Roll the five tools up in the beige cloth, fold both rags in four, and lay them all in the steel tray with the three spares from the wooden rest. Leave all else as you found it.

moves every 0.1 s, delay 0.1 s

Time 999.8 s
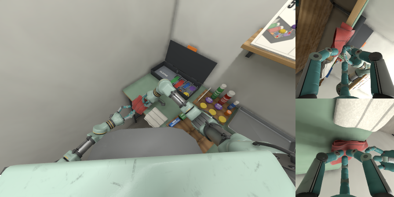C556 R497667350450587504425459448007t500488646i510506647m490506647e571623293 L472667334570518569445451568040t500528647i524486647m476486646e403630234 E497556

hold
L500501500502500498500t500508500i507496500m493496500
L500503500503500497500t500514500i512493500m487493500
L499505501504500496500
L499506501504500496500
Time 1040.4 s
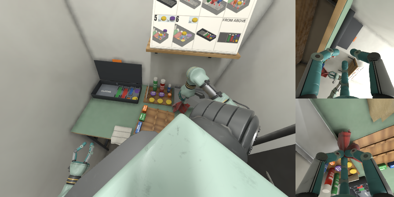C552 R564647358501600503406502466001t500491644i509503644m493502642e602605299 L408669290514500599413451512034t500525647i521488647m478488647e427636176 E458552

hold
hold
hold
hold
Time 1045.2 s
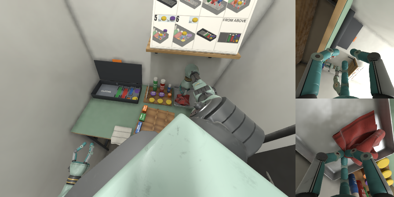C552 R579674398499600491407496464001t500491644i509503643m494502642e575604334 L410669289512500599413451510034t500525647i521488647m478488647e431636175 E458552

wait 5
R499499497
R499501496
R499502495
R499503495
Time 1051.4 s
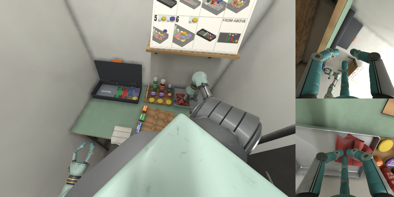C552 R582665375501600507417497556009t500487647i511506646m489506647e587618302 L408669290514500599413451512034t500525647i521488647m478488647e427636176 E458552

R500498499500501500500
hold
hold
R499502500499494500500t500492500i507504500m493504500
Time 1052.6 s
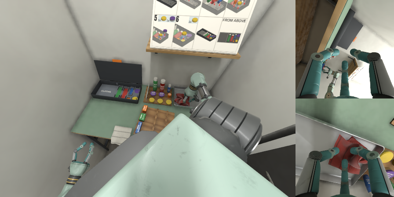C552 R582671376500600501405500531033t500475647i521512646m479512647e585618305 L408669290514500599413451512034t500525647i521488647m478488647e427636176 E458552

R498510501
R497510500
R497509500
R495507499
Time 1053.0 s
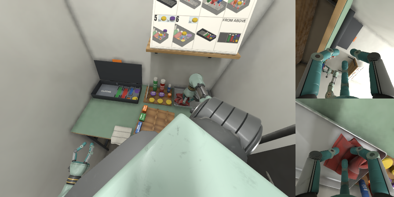C552 R582675377500600500402500520033t500475647i522513646m479512647e584618307 L408669290514500599413451512034t500525647i521488647m478488647e427636176 E458552

R493503500
R490500500
R489499500
R489499500
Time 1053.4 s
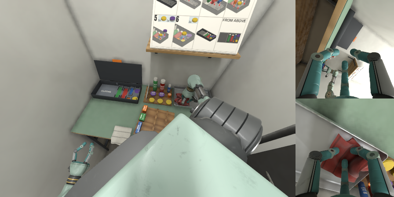C552 R579677378500600500402500520033t500475647i522513646m479512647e582619308 L408669290514500599413451512034t500525647i521488647m478488647e427636176 E458552

R490499500
R490498501
R490498501
R490498501
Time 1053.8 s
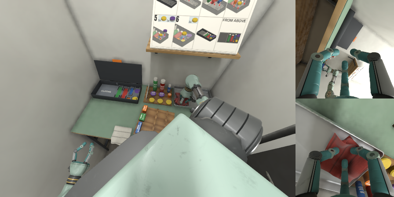C552 R576677378500600500402500521033t500475647i522513646m479512647e581619308 L408669290514500599413451512034t500525647i521488647m478488647e427636176 E458552

R489498500
R489498500
R489498500
R490499501
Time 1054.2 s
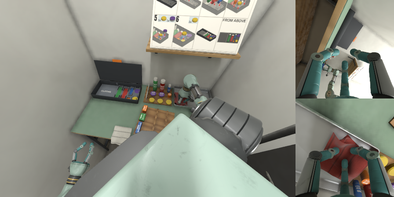C552 R573677379500600500402500520033t500475647i522513646m479512647e580620309 L408669290514500599413451512034t500525647i521488647m478488647e427636176 E458552

R490499501
R490499500
R489498500
R489498500
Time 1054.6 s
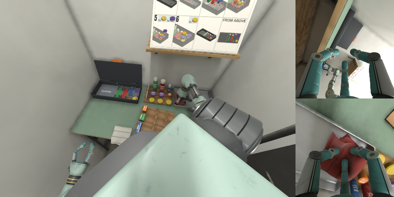C552 R569678380500600500402500521033t500475647i521512646m479512647e578620310 L408669290514500599413451512034t500525647i521488647m478488647e428636176 E458552

R490497501e491503502
R493495500m499501500
R496491499
R499488499
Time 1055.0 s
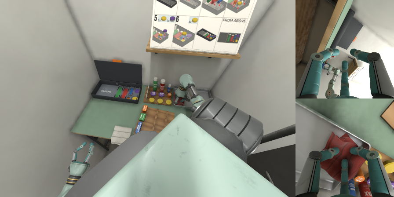C552 R566677380500600500402500520033t500475647i521512646m479512647e576621311 L408669290514500599413451512034t500525647i521488647m478488647e428635176 E458552

R502485498501501500500t500496500i504503501m495503500
R506485497501504500500t500492500i508504501m492505500
R509484496502507500500i507504500m494504500
R512484496502510500500
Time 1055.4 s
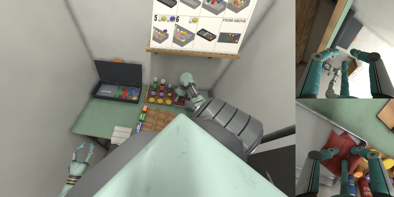C552 R567673380500600500403500523044t500470647i526515647m474515647e578620310 L408669290514500599413451512034t500525647i521488647m478488647e428636176 E458552

R513483496503512500500
R514483495502512500500
R514483495502512500500
R515483495502512500500
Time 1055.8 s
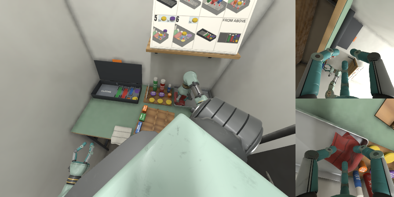C552 R571669379500600503406499534049t500467647i529516646m472517647e581619308 L408669290514500599413451512034t500525647i521488647m478488647e428636176 E458552

R515483495503513500500e508498494
R515483495503512500500e507499494
R514484495502512500500
R510488496
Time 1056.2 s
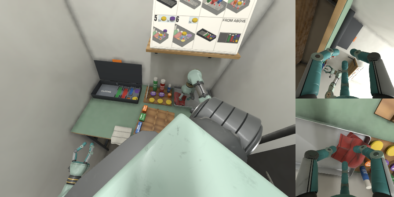C552 R576664378501600506411498546050t500467647i529516646m472517647e584619306 L408669290514500599413451512034t500525647i521488647m478488647e427636176 E458552

R505493497501505499500
hold
hold
R500498499500500500500
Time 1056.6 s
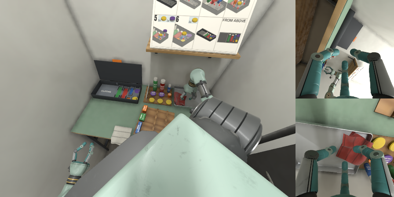C552 R578661377502600507415498553050t500467647i529516646m472517647e585618305 L408669290514500599413451512034t500525647i521488647m478488647e427636176 E458552

hold
hold
R498504503499498500500t500505500i496498500m504497500
R496509506498497501500
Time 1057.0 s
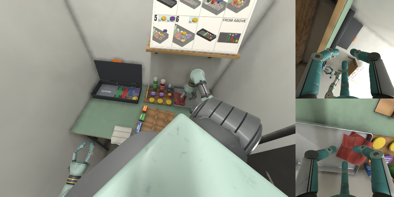C552 R578661377502600507415498553050t500467647i529516646m472517647e585618305 L408669290514500599413451512034t500525647i521488647m478488647e427636176 E458552

R495514509498497501500t500505500i496498500m504497500
R495515510498497500500t500503500i496498500m504498500
R495515511497496500500t500507498i492496497m508496497
R494515511497496500500t500501500i498499500m502499500
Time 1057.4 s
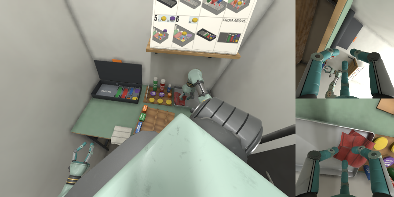C552 R577666380501600504413499550038t500473647i524514646m476513647e583618308 L408669290514500599413451512034t500525647i521488647m478488647e427636176 E458552

R495514510497496500500
R496514508498496500500
R497512506
R497511504
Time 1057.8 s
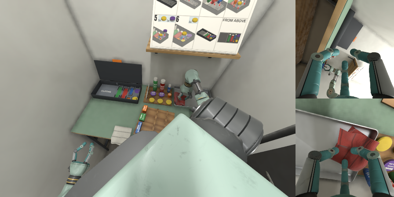C552 R575671384501600500411500546035t500474647i522513646m478513646e579617313 L408669290514500599413451512034t500525647i521488647m478488647e428636176 E458552

R498509502
R499508500500500500500
R500508499
R500507499
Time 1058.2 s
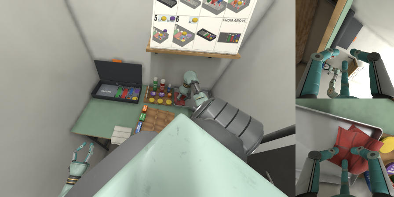C552 R575675385501600500411500545035t500474647i522513646m478513647e578617314 L408669290514500599413451512034t500525647i521488647m478488647e428636176 E458552

R500507499
R499507499
hold
hold
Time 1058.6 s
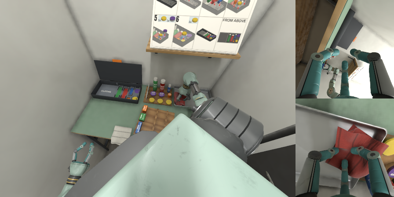C552 R574678385500600500411500545035t500474647i522513646m478513647e577618314 L408669290514500599413451512034t500525647i521488647m478488647e428636176 E458552

hold
R500499499
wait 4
R501499498
hold
R504499498500498501500
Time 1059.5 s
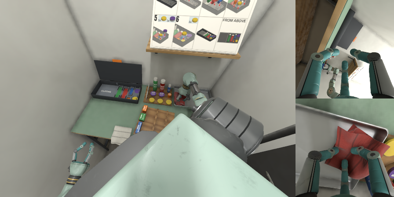C552 R575678385501600500411500545035t500474647i522513646m478513647e577618314 L408669290514500599413451512034t500525647i521488647m478488647e428636176 E458552

R506499498500496501500
R508499497500494500500
R508499497500494500500
R508499496500494500500
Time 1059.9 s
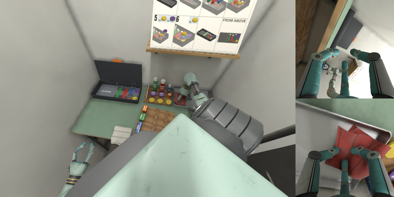C552 R577678384500600500408500540035t500474646i522513646m478513647e578617314 L408669290514500599413451512034t500525647i521488647m478488647e428636176 E458552

R508499496500493500500
R509499496500493500500
R508499497500493500500
R508499497500494500500
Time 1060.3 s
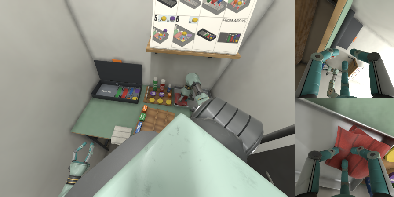C552 R579678384500600500406500534035t500474646i522513646m478513647e580617314 L408669290514500599413451512034t500525647i521488647m478488647e428636176 E458552

R508499497500494500500e502500498
R509499496501494500500e502500498
R509499496500493500500
R508499496500493500500
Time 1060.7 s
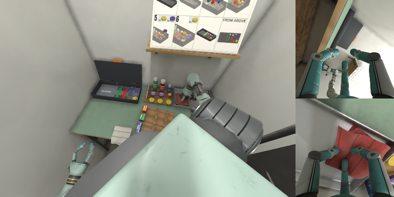C552 R582678383500600500404500527035t500474646i522513646m478513647e581616313 L408669290514500599413451512034t500525647i521488647m478488647e428636176 E458552

R508499497500494500500
hold
hold
R501499499500499500500
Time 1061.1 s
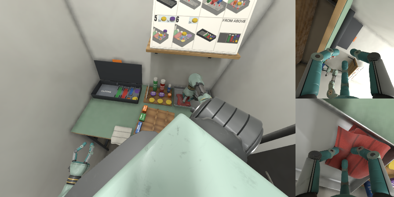C552 R584679382500600500402500521035t500474646i522513646m478513647e582616312 L408669290514500599413451512034t500525647i521488647m478488647e428636176 E458552

hold
Rt500499501
hold
R500496499t500490500i506503500m492504500
R500491498t500489500
R500487498t500489500m494503500
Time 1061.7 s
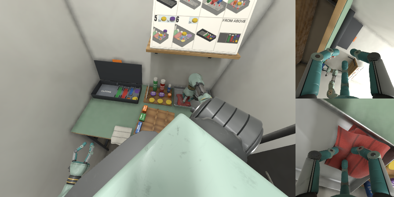C552 R584678382500600500402500521041t500470647i524514646m475514647e582616312 L408669290514500599413451512034t500525647i521488647m478488647e428636176 E458552

R500484499t500496500
R500483499t500502500
R499483499
R497485498501504500500t500493500i509505500m491505500
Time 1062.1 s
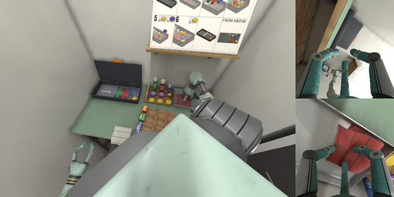C552 R584673382500600500402500521050t500466647i528516646m471516647e584614312 L408669290514500599413451512034t500525647i521488647m478488647e427636176 E458552

R495487497502511500500
R494489495502517500500
R492491494502521501500m497502500
R492491494502523501500e495508494
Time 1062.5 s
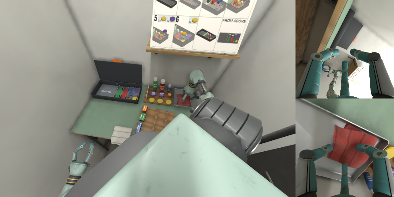C552 R582670381500600502407500536068t500457647i536521646m463521647e585615310 L408669290514500599413451512034t500525647i521488647m478488647e427636176 E458552

R491492495502524501500
R491492495502524500500
R490492495502523500500
R491492495503523500500
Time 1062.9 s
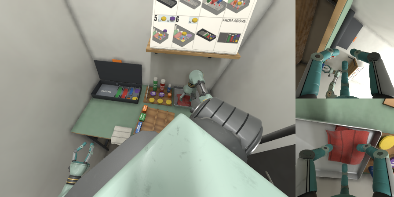C552 R579668380501600504419498559069t500457647i537521646m463521647e583618308 L408669290514500599413451512034t500525647i521488647m478488647e427636176 E458552

R491492494503523500500
R491492494502524500500
R491492494502524500500e492507497
R491492495502523500500
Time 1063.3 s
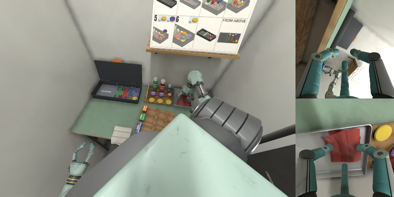C552 R577666379502600506435497576069t500457647i537521646m463521647e582619307 L408669290514500599413451512034t500525647i521488647m478488647e427636176 E458552

R490492495503523501500
R490492495503523501500
R491492495503523500500
R491492494502524500500
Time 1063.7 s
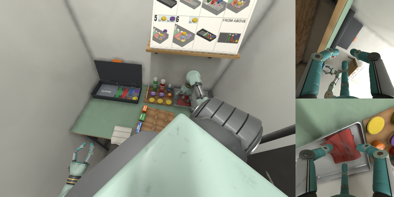C552 R574664378503600508458494590069t500457647i537521646m463521647e580621305 L408669290514500599413451512034t500525647i521488647m478488647e428636176 E458552

R491492494502524500500e490507499
R490492494502523501500
R490492495502523501500
R490492495502523500500
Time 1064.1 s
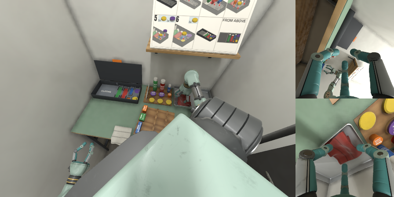C552 R571662377505599510483492598069t500457647i537521646m463521647e577623305 L408669290514500599413451512034t500525647i521488647m478488647e428636176 E458552

R491492495502524500500e502498501
R491492495503524500500e511493501
R491492495503523500500e517489502
R492493495502519500500e515489502
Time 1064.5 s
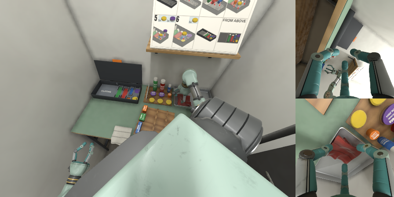C552 R568659376508599510510489599069t500457647i537521646m463521647e578623305 L408669290514500599413451512034t500525647i521488647m478488647e428636176 E458552

R495495496501512501500e510493502
hold
hold
hold
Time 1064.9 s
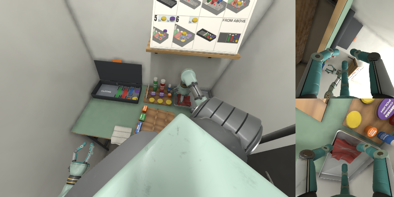C552 R566658375509599510523488597069t500457647i537521646m463521647e581621305 L408669290514500599413451512034t500525647i521488647m478488647e428636176 E458552

hold
R506502506499500500500t500504500i497498500m504498500
R511506513498500501500t500508500i494496500m506497500
R515509520497499502500t500508498i490495498m510495498
R516510522497499503500t500503500i498499500m503499500
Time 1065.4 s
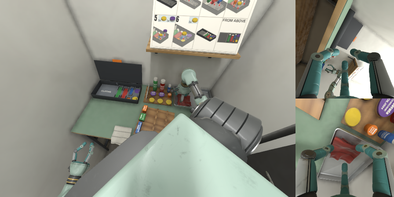C552 R569660378508599508523490597057t500463646i532518646m468518646e581620308 L408669290514500599413451512034t500525647i521488647m478488647e428636176 E458552

R516510522497499503500t500505500i496498500m504498500
R516509522498499503500t500506499i493496498m508495498
R516509522498499502500t500518494i478487491m522487491
R517510522498499502500t500503500i497498500m503498500
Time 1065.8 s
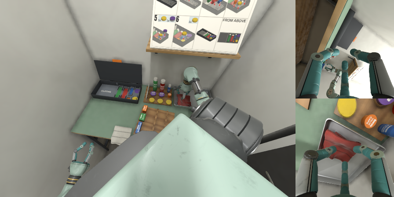C552 R574665388504600505521494598037t500472645i523513644m478513644e580617316 L410669289512500599413451510034t500525647i521488647m478488647e431636175 E458552

R516510521498499502500t500496502i505503503m494503503
R516510520497499502500
R514510518497499502500
R512510515497499502500
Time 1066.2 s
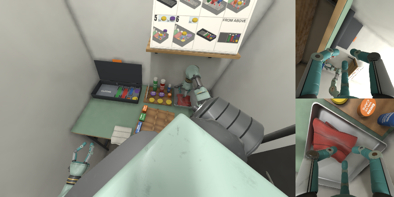C552 R579668392502600502521498598045t500469646i526515646m474515647e578613320 L408669290514500599413451512034t500525647i521488647m478488647e428636176 E458552

R510511513497499502500
R508511510497499502500
R507511508497500501500
R505512505497500501500
